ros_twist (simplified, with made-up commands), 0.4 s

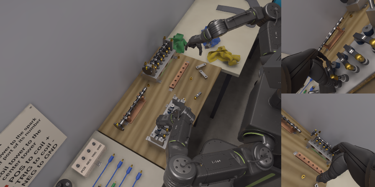R 464 -259 271, -1 0 -100, 100 -9 -1, 49, tips 13 -3 105, 12 81 105, 6 36 62, -8 34 55, -18 32 50. L 460 162 119, 1 20 -98, -100 6 0, 40, tips 11 -3 105, 13 -73 106, 5 -38 53, -8 -36 47, -18 -35 42. Base. Camera 275 560 1108, 33 -45 -83, -88 -46 -10

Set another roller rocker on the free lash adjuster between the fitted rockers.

right_twist: {linear: {x: 0.000, y: 0.000, z: 0.000}, angular: {x: 0.00, y: 0.00, z: 0.00}}
right_gripper: {position: 0.050}
right_thumb: {thumb_x: 0.000, thumb_y: 0.000, thumb_z: 0.000}
right_index: {index_x: 0.000, index_y: 0.000, index_z: 0.000}
right_middle: {middle_x: 0.000, middle_y: 0.000, middle_z: 0.000}
right_ring: {ring_x: 0.000, ring_y: 0.000, ring_z: 0.000}
right_little: {little_x: 0.000, little_y: 0.000, little_z: 0.000}
left_twist: {linear: {x: 0.000, y: -0.004, z: -0.016}, angular: {x: -0.04, y: -0.01, z: 0.07}}
left_gripper: {position: 0.025}
left_thumb: {thumb_x: 0.000, thumb_y: 0.000, thumb_z: 0.000}
left_index: {index_x: 0.000, index_y: 0.000, index_z: 0.000}
left_middle: {middle_x: 0.000, middle_y: 0.000, middle_z: 0.000}
left_ring: {ring_x: 0.000, ring_y: 0.000, ring_z: 0.000}
left_little: {little_x: 0.000, little_y: 0.000, little_z: 0.000}
cmd_vel: {linear: {x: 0.000, y: 0.000}, angular: {z: 0.000}}
